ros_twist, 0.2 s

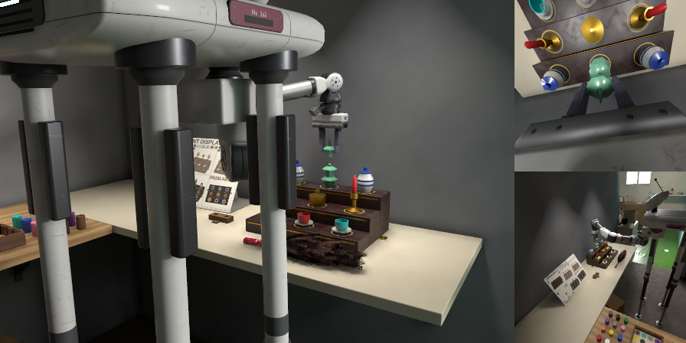R 790 56 268, 0 0 -100, 0 100 0, 41. Base. Camera -541 -583 485, 80 57 -20, 58 -82 -2

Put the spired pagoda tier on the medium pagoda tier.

twist: {linear: {x: 0.003, y: -0.002, z: -0.077}, angular: {x: 0.00, y: 0.00, z: 0.00}}
gripper: {position: 0.031}
cmd_vel: {linear: {x: 0.000, y: 0.000}, angular: {z: 0.00}}
